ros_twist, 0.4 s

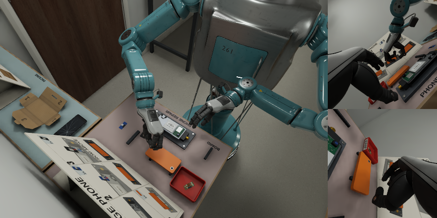R 590 -140 61, 46 0 -89, 47 85 25, 9, tips 18 30 106, 18 64 107, 6 43 74. L 430 -23 80, 61 -30 -73, -66 32 -68, 72, tips 15 -3 124, 21 -90 125, 4 -90 126. Base. Camera 859 46 739, -52 -26 -81, -48 88 2

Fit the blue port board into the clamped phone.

right_twist: {linear: {x: -0.046, y: -0.165, z: -0.027}, angular: {x: -0.11, y: 0.44, z: 0.43}}
right_gripper: {position: 0.009}
right_thumb: {thumb_x: 0.000, thumb_y: 0.000, thumb_z: 0.000}
right_index: {index_x: 0.000, index_y: 0.000, index_z: 0.000}
right_middle: {middle_x: 0.000, middle_y: 0.000, middle_z: 0.000}
left_twist: {linear: {x: 0.000, y: 0.000, z: 0.000}, angular: {x: 0.00, y: 0.00, z: 0.00}}
left_gripper: {position: 0.072}
left_thumb: {thumb_x: 0.000, thumb_y: 0.000, thumb_z: 0.000}
left_index: {index_x: 0.000, index_y: 0.000, index_z: 0.000}
left_middle: {middle_x: 0.000, middle_y: 0.000, middle_z: 0.000}
cmd_vel: {linear: {x: 0.000, y: 0.000}, angular: {z: 0.000}}
